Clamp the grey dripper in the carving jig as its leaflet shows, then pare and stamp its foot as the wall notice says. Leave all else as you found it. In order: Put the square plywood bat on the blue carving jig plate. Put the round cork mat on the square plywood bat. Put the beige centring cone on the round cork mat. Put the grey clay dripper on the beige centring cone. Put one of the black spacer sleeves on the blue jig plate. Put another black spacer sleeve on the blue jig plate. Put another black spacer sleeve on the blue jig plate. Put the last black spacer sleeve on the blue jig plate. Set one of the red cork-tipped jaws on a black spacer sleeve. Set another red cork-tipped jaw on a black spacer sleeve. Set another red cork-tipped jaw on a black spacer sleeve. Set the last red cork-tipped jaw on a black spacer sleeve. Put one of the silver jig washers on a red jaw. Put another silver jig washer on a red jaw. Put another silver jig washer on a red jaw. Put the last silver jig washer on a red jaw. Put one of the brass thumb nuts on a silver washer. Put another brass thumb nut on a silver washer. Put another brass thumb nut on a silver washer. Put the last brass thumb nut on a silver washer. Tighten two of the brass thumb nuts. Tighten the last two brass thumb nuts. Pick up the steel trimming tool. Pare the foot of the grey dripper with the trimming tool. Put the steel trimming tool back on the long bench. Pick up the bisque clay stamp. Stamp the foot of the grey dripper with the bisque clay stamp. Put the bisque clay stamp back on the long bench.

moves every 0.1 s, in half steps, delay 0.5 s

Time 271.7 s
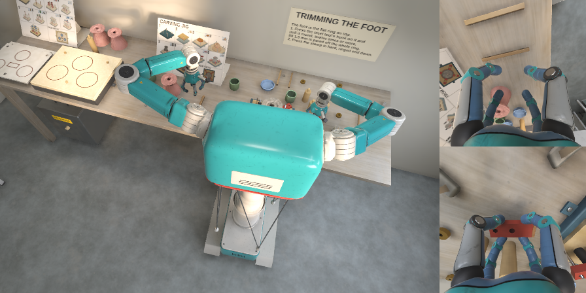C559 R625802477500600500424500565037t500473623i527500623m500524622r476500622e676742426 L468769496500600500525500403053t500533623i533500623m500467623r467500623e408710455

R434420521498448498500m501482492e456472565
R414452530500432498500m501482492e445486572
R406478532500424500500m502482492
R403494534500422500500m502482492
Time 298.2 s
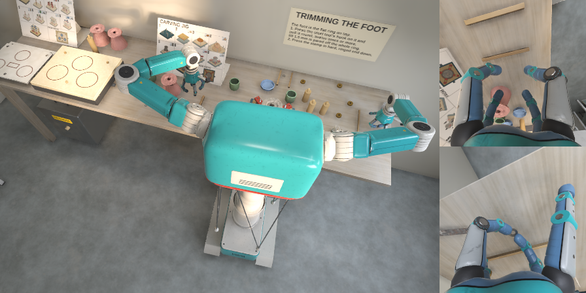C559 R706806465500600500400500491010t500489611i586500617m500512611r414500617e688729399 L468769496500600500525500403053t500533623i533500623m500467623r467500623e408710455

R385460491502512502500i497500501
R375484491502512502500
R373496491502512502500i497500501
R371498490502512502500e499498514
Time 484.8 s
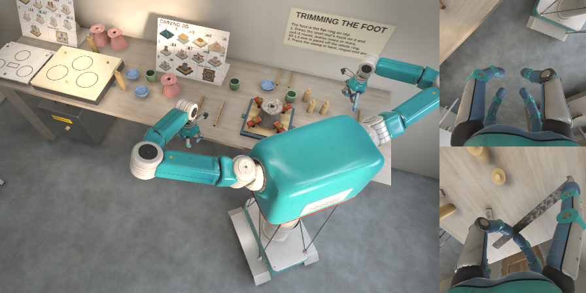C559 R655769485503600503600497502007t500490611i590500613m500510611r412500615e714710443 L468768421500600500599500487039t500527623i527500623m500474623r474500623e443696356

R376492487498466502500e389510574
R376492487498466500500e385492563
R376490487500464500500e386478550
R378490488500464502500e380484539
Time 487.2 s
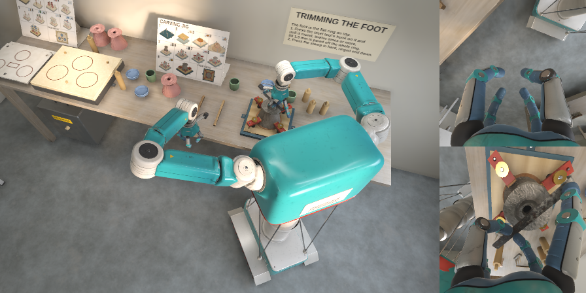C559 R567768469501600498584501554007t500490611i590500613m500510611r412500615e638725482 L468768421500600500599500487039t500527623i527500623m500474623r474500623e443696356

R498506481496522499500e459344441
R490514478498528500500e438366424
R486518477498528500500e430402425
R489516482500518500500e447448449
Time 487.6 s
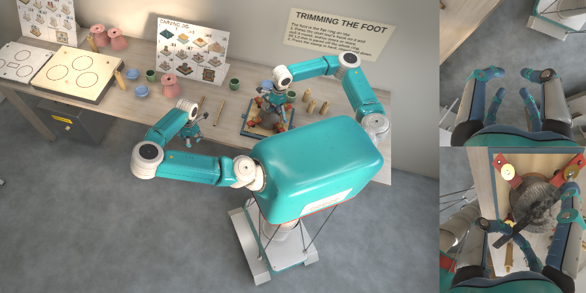C559 R565770464502600497589500545007t500490611i590500613m500510611r412500615e635718482 L468768421500600500599500487039t500527623i527500623m500474623r474500623e443697356

R495512483e468482475
R498510477500496500500e478494485
R505508475500484500500e486494489
R526506471500462500500
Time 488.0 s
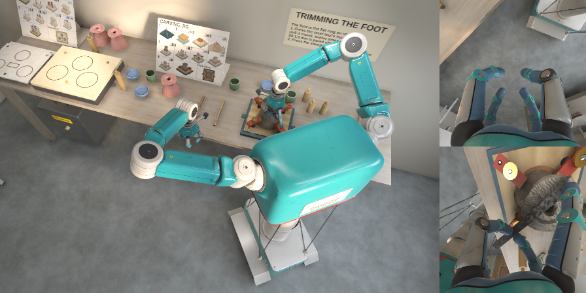C559 R562772460502600495596500529007t500490611i590500613m500510611r412500615e626684470 L468768421500600500599500487039t500527623i527500623m500474623r474500623e443696356

R550502473498442500500
R565500482496434499500
R572500496496428497500
R580500518496412497500
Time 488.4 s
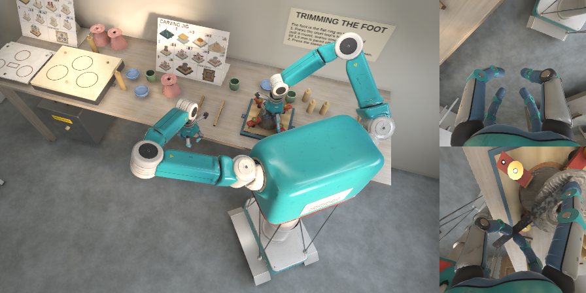C559 R561775456501600496596500526007t500490611i591500612m500510611r412500615e618676462 L468768421500600500599500487039t500527623i527500623m500474623r474500623e443696356

R585502542498396498500
R579502563498388498500
R566500579498388498500
R547500589498390498500
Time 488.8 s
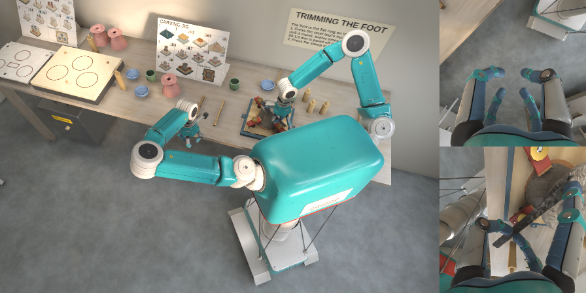C559 R573775453502600497574500567007t500490611i591500612m500510611r412500615e627675464 L468768421500600500599500487039t500527623i527500623m500474623r474500623e443696356

R530502596500392498500e545540517
R507502599503394496500e519536516
R490500600503394496500e500540518
R470500596503392496500e480542520
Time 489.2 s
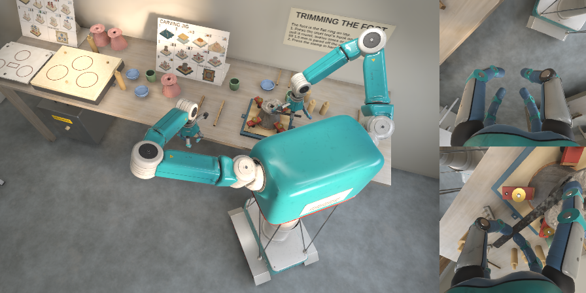C559 R589775465504600500506500600007t500490611i591500612m500510611r412500615e647681471 L468768421500600500599500487039t500527623i527500623m500474623r474500623e443696356

R453502591502390498500e459542520
R433500578502388498500
R418500565504390499500
R407500547504390499500
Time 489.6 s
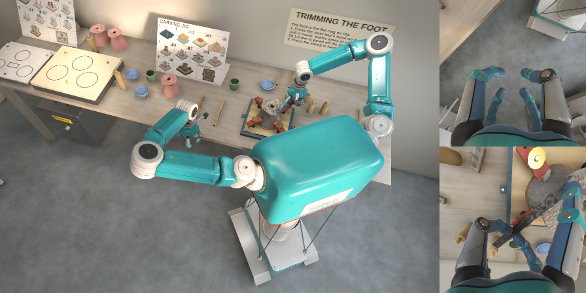C559 R590775486502600503434500575007t500490611i591500612m500510611r412500615e654689475 L468768421500600500599500487039t500527623i527500623m500474623r474500623e443696356

R401500527504388499500e412540501
R397500504506388501500e412530492
R397500485506390501500
R405500465504390501500
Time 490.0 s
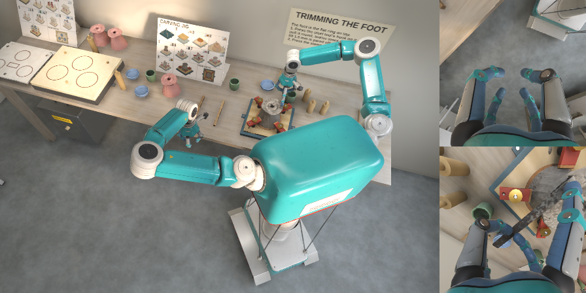C559 R577775502499600503400499504007t500490611i591500612m500510611r412500615e643699479 L468768421500600500599500487039t500527623i527500623m500474623r474500623e443696356

R413500446504390501500
R427500428504390503500e451510482
R440500414502388502500e458506483
R460500404502388502500e480500490
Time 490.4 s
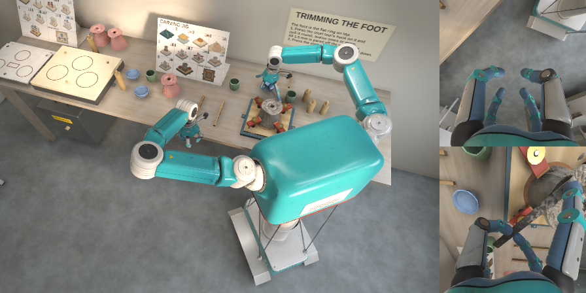C559 R558775504497600502422499438007t500490611i591500612m500510611r412500615e629705479 L468768421500600500599500487039t500527623i527500623m500474623r474500623e443696356

R477500400499392504500e493500496
R490500406499408504500e496500499
R499500416500424502500
R508500420500432502500
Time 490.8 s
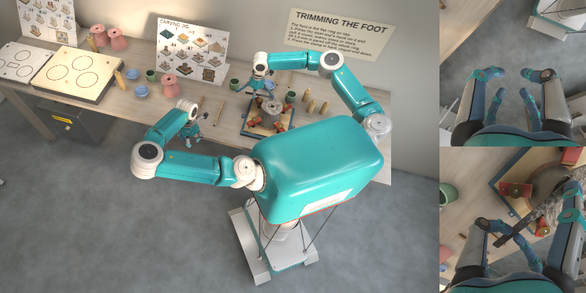C559 R542775491496600500490500400007t500490611i591500612m500510611r412500615e615710475 L468768421500600500599500487039t500527623i527500623m500474623r474500623e443696356

R515498424498438502500
R517494438498458502500
R511490453498480502500e508492502
R506484471498494502500e504486499
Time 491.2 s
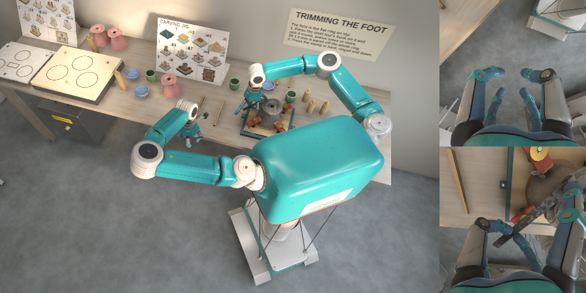C559 R538775470497600497564500423007t500490611i592500612m500510611r412500615e611709473 L468768421500600500599500487039t500527623i527500623m500474623r474500623e443696356

R504482482
R500486490
hold
hold
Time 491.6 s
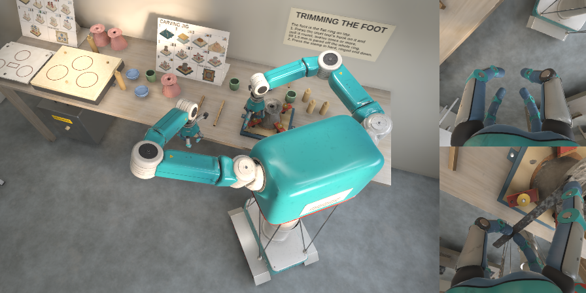C559 R540775457498600496585500447007t500490611i591500613m500510611r412500615e611708473 L468768421500600500599500487039t500527623i527500623m500474623r474500623e443696356

hold
R547496497
R592494498
R600498500
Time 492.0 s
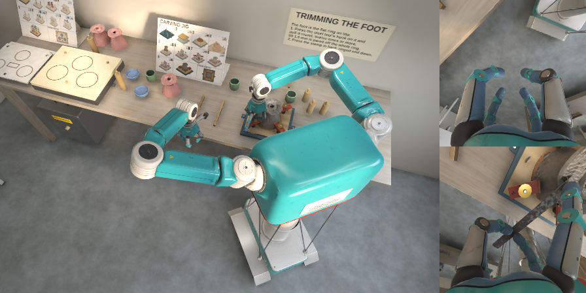C559 R540773454497600496585500447007t500490611i590500613m500510611r412500615e612706473 L468768421500600500599500487039t500527623i527500623m500474623r474500623e443696356

R578504497e568488518
R543508490
R515510489
R497512485498502500500
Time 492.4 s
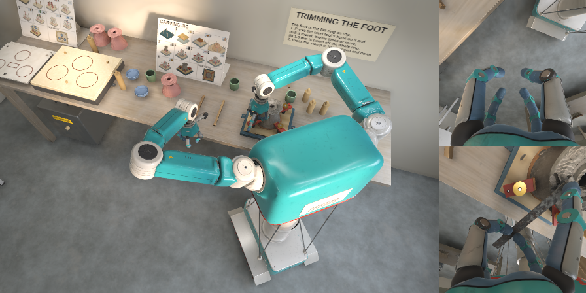C559 R547772454498600496585500447007t500490611i590500613m500510611r412500615e614706474 L468768421500600500599500487039t500527623i527500623m500474623r474500623e443696356

R487508485498510500500
R467504491500532500500
R447502501500552500500
R434502515498564502500
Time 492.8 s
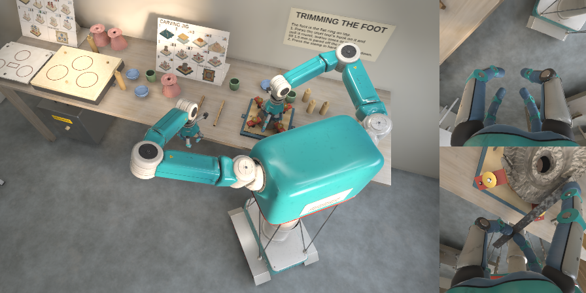C559 R560774453497600496585500447007t500490611i590500613m500510611r412500615e629704478 L468768421500600500599500487039t500527623i527500623m500474623r474500623e443696356

R433500527498570502500
R434500552500584502500e456504483
R436500577500600502500e461502482
R448500594499608504500e470508488
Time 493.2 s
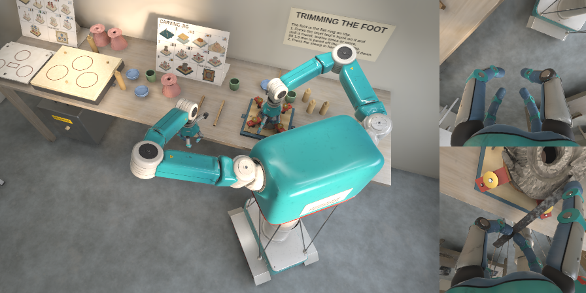C559 R554775452497600497572500430007t500490611i591500612m500510611r412500615e622705477 L468768421500600500599500487039t500527623i527500623m500474623r474500623e443696356

R467500604499610504500e481510492
R490500608501612504500
R513500609502612502500
R534500603502610502500
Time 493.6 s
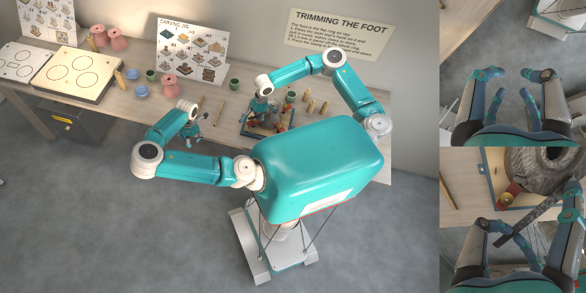C559 R540775463497600499519500402007t500490611i592500612m500510611r412500615e612705473 L468768421500600500599500487039t500527623i527500623m500474623r474500623e443696356

R554500595504610503500e532492515
R573500582504612503500
R589498567504612503500
R601500547504612503500e581474522
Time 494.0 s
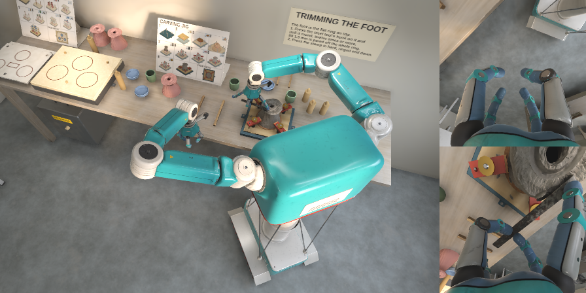C559 R537775482497600502450500413007t500490611i592500612m500510611r412500615e609707472 L468768421500600500599500487039t500527623i527500623m500474623r474500623e443696356

R607500528504610501500e585464515
R609500504502610498500e588458508
R610502481502612498500e588452499
R604502460502612498500e583450492
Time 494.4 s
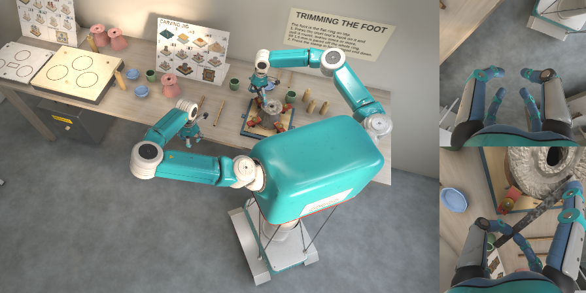C559 R552775502500600504401500486007t500490611i592500612m500510611r412500615e619706476 L468768421500600500599500487039t500527623i527500623m500474623r474500623e443696356

R596500440502612498500e575450484
R581500422500612498500e559450479
R563500409500612498500e542450476
R541498398499610496500e519452475
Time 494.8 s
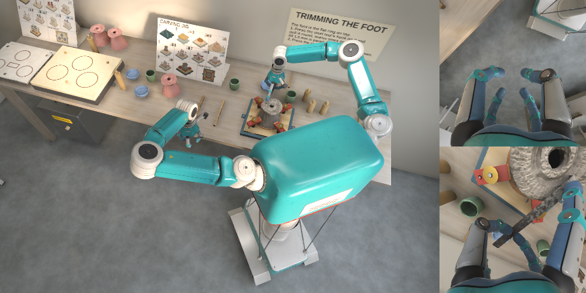C559 R572775504502600503416500553007t500490611i592500612m500510611r412500615e633700478 L468768421500600500599500487039t500527623i527500623m500474623r474500623e443696356

R522498392499610496500e495454474
R500500390499610496500e468454475
R483500394498608498500e446454473
R471500409498594498500
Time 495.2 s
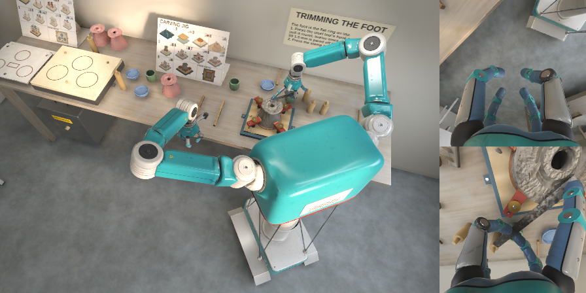C559 R591776488504600500491500600008t500489612i592500612m500510611r412500615e651687474 L468768421500600500599500487039t500527623i527500623m500474623r474500623e443696356

R468500424498576498500
R460498435496568497500e428474471
R453498441496562497500e404456442
R457496459498542498500e413456436
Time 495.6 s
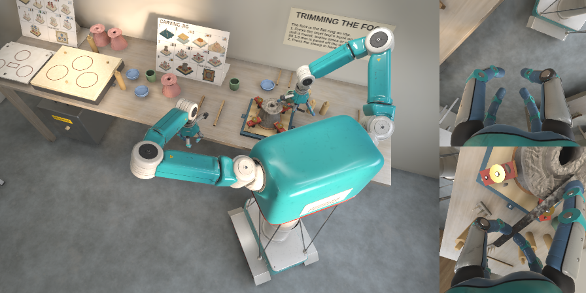C559 R592775468503600498557500582008t500489612i592500611m500510611r412500615e649679470 L468768421500600500599500487039t500527623i527500623m500474623r474500623e443696356

R471490472498522500500e446474452
R483484484
R491482492
R495486495
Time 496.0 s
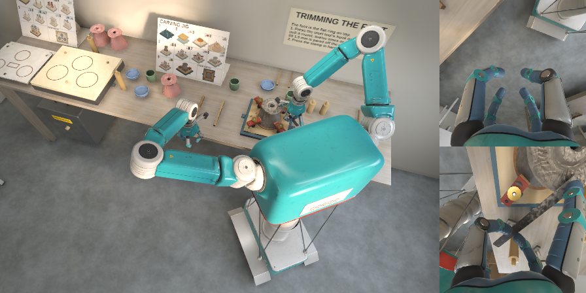C559 R583775451501600496594500534008t500490612i593500611m500511612r412500615e630667459 L468768421500600500599500487039t500527623i527500623m500474623r474500623e443696356

hold
hold
hold
R469496522
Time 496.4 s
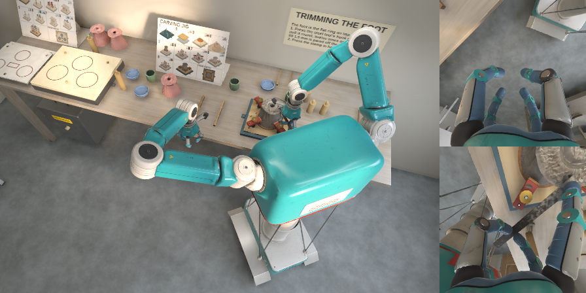C559 R579773447501600495597500524008t500490612i591500613m500511612r412500615e624663452 L468768421500600500599500487039t500527623i527500623m500474623r474500623e443696356

R440496545
R437500549
R450506537
R470508516502500500500
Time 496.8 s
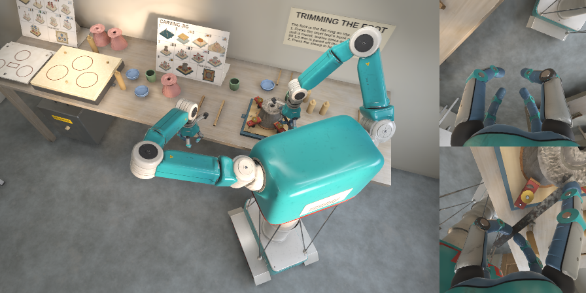C559 R578772447501600495597500524008t500490612i591500613m500511612r412500615e624663452 L468768421500600500599500487039t500527623i527500623m500474623r474500623e443696356

R486510497
R495510485502496500500
R504510482500488500500
R524504482500468500500
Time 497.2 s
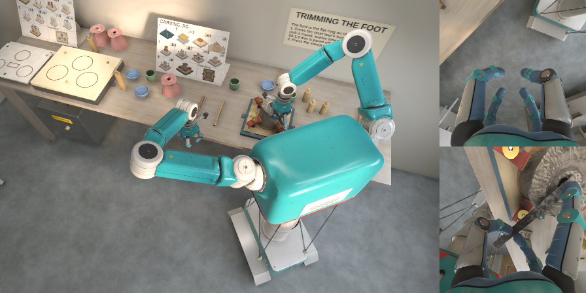C559 R567773456501600494597500524008t500490612i591500613m500511612r412500615e620670457 L468768421500600500599500487039t500527623i527500623m500474623r474500623e443696356

R544502484498446500500
R559502489496436499500e543500519
R565500501496430499500
R573500523498414500500
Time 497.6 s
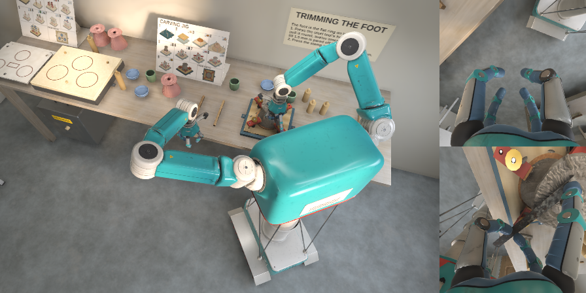C559 R565775455501600496596500526008t500490612i591500612m500511612r412500615e617671457 L468768421500600500599500487039t500527623i527500623m500474623r474500623e443696356

R578502546498398498500
R570502567498392498500e589536542
R556500579498390498500e581536535
R537500589499388496500e563544533
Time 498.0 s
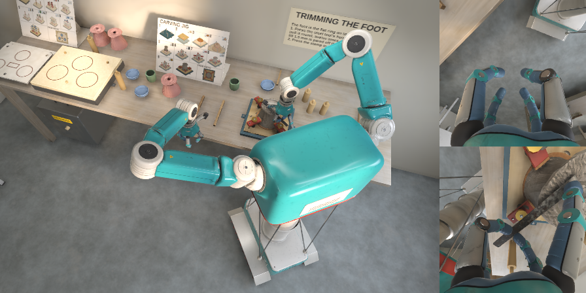C559 R574775454502600497580500560008t500490612i592500612m500511612r412500615e622670458 L468768421500600500599500487039t500527623i527500623m500474623r474500623e443696356

R519500596501388496500e543548529
R498502600500390498500e519548526
R480500598500390498500
R459500590503390496500
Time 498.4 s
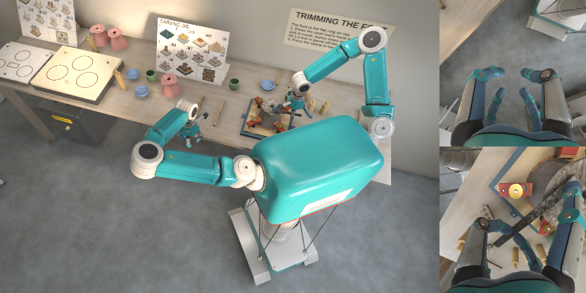C559 R589775467503600500509500600008t500490612i591500612m500511612r412500615e644676468 L468768421500600500599500487039t500527623i527500623m500474623r474500623e443696356

R441500580505390497500e454548523
R425500567504388499500e439546518
R416500552502388498500e430548514
R408500532504390499500e421546509
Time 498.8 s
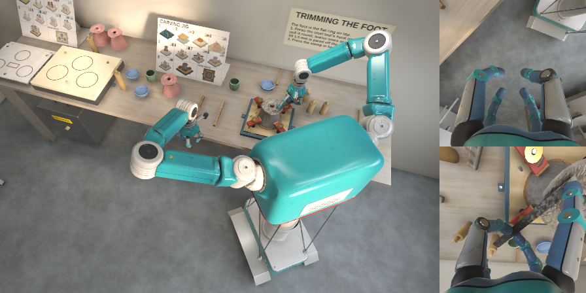C559 R590775485503600502442500582008t500490612i592500612m500511612r412500615e650683472 L468768421500600500599500487039t500527623i527500623m500474623r474500623e443696356

R401500515504390499500e418542500
R400500492504388501500e420538494
R402500472504388501500e427532487
R411500454504390503500e436524485
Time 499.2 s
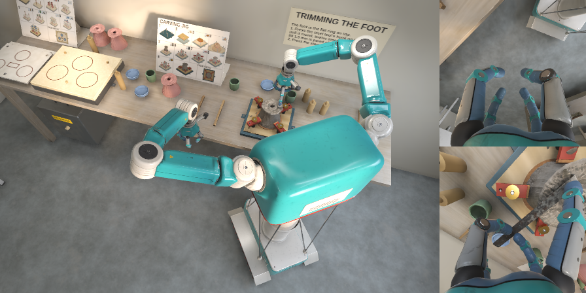C559 R575775502500600503400500504008t500490612i592500612m500511612r412500615e639697478 L468768421500600500599500487039t500527623i527500623m500474623r474500623e443696356

R421500437504390503500e444520485
R436498422504388503500m500494495e460510486
R451500410502388502500e472506488
R471500402501390504500e487502495
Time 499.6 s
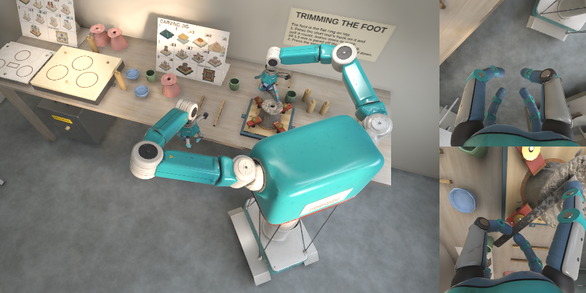C559 R554775501497600502428500430008t500490612i592500612m500511612r412500615e623705477 L468768421500600500599500487039t500527623i527500623m500474623r474500623e443696356

R488500400499392504500e498500500
R500500410499406504500e504496501
R506500422499424504500
R515498427497434504500
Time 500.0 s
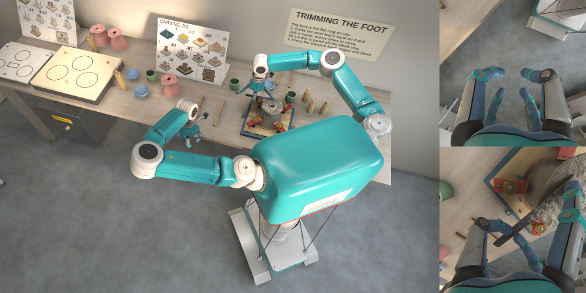C559 R541776485497600499501499400008t500490612i592500612m500511612r412500615e613707474 L468768421500600500599500487039t500527623i527500623m500474623r474500623e443696356

R522498431498438502500
R519496445498456502500
R512490460498478502500
R505484476
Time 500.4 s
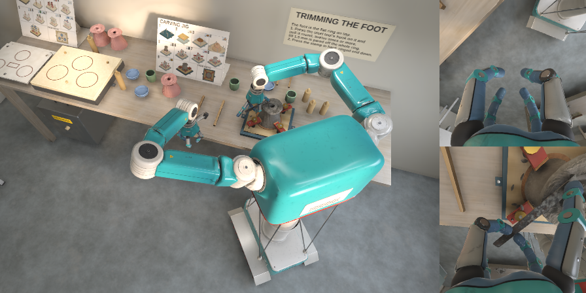C559 R540776469497600498559500419008t500490611i592500612m500511612r412500615e613707473 L468768421500600500599500487039t500527623i527500623m500474623r474500623e443696356

R503482486
R502486492
hold
hold
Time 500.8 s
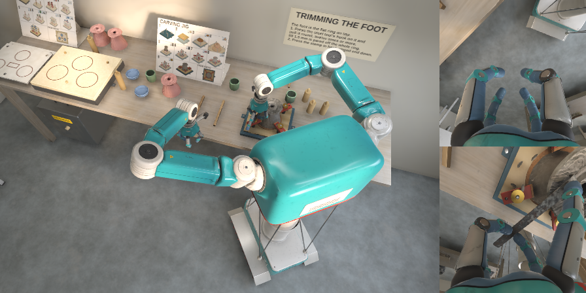C559 R544775457498600496584500446008t500490612i591500612m500511612r412500615e614706474 L468768421500600500599500487039t500527623i527500623m500474623r474500623e443696356

hold
R547496501e540484512
R591494504
R599498504
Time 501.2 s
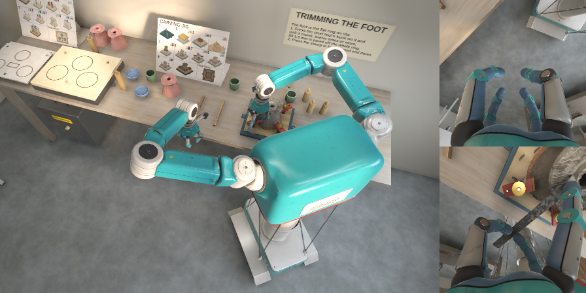C559 R544773454497600496585500447008t500490612i591500613m500511611r412500615e615705474 L468768421500600500599500487039t500527623i527500623m500474623r474500623e443696356

R577504501498500500500
R542508494
R513510484
R497512477500504498500
R484510476500510498500
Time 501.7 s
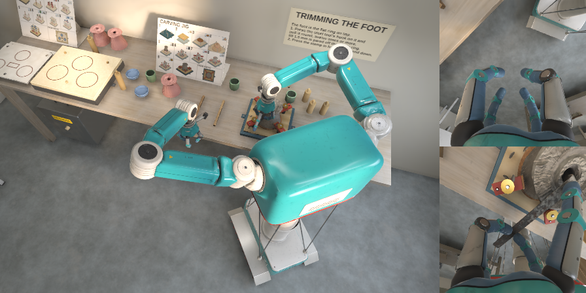C559 R556772455497600496585500447008t500490612i591500613m500511611r412500615e628702478 L468768421500600500599500487039t500527623i527500623m500474623r474500623e443696356

R465506483500532500500e461496490
R442502492500552502500e450496486
R429500506498562502500e442500482
R425500520498568502500
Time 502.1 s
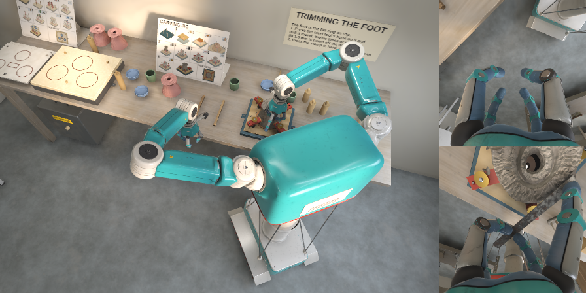C559 R564774454497600495585500447008t500490612i591500613m500511611r412500615e632703479 L468768421500600500599500487039t500527623i527500623m500474623r474500623e443696356

R423500546500584502500
R426500573499602504500
R439500592499610504500e464514487
R457502603499610504500e472510488
